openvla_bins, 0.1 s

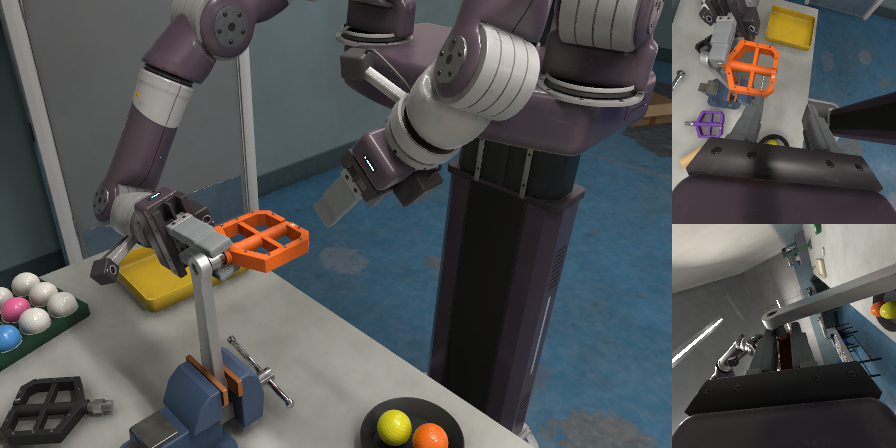R -129 37 651, 71 28 -65, 20 80 56, 22. L 15 -25 636, -46 42 78, 72 -35 60, 55. Base. Camera 614, 1 -86 -51

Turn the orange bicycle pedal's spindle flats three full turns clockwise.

128 128 128 118 134 119 0 128 128 128 128 128 128 150 128 128 128
